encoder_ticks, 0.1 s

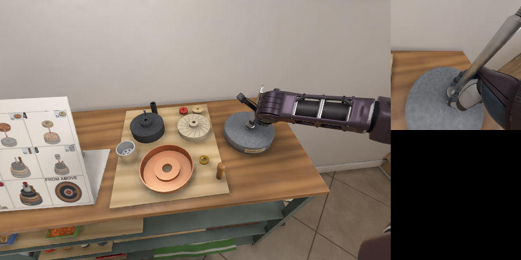R joints 93 58 -111 107 48 -66 118, 543 -259 61, 16 26 -95, 66 -74 -9, 24, tips 12 21 104, 20 57 105, 5 58 105, -9 34 48, -18 34 43. Torso joints 669. Base. Camera 129 -13 528, 66 -8 -75, -13 -99 0
3102,2704,789,3266,2596,1293,3394,24,12,21,104,20,57,105,5,58,105,-9,34,48,-18,34,43,669,0,0,2048

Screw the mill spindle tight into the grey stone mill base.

3113,2607,770,3229,2649,1108,3676,9,14,33,101,19,50,104,5,50,103,-9,35,47,-18,35,42,670,0,0,2048
